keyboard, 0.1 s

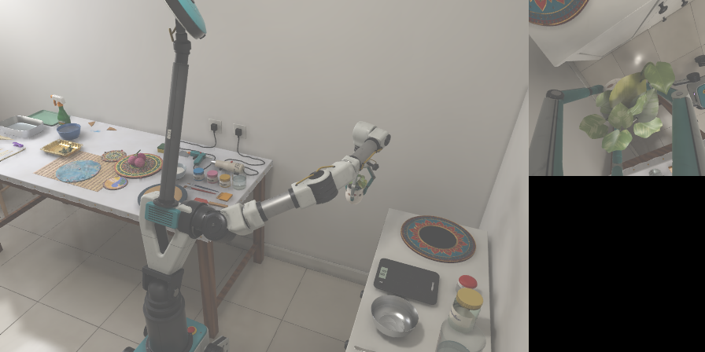R 406 1025 1532, 0 100 0, -99 0 -12, 67, tips 0 -35 199, 39 24 199, -33 20 199. Base. Camera 1160, 1 52 85, 100 -1 0

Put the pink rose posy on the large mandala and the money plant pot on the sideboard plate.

> x15 B -1 -30 0.0
